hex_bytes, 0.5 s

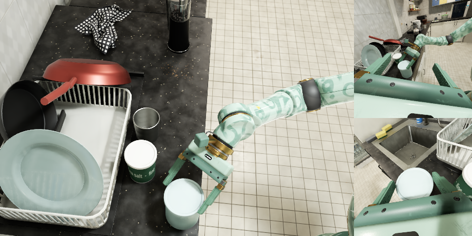R 40 794 361, -56 54 -63, -74 1 67, 97. L 171 615 172, -22 19 96, 92 37 14, 110. Camera 1806, 2 81 59, 100 -3 0

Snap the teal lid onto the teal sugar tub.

85B7FE7B1800800800000800800801800800800000
